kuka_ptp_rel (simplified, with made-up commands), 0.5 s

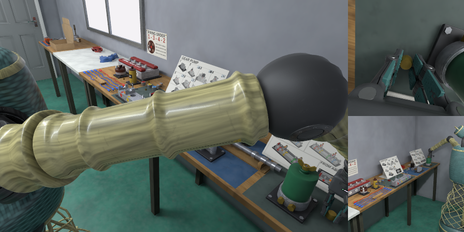R joints 122 44 10 68 -38 -54 -8, 812 -672 38, 1 0 -100, 3 100 0, 25. Torso joints 654. Base. Camera 111 -675 641, 57 65 -49, 76 -65 2

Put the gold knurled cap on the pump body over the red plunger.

PTP_REL {A1 8.77, A2 2.86, A3 5.14, A4 0.19, A5 -7.53, A6 -11.94, A7 -29.13}
GRIP(0.0)
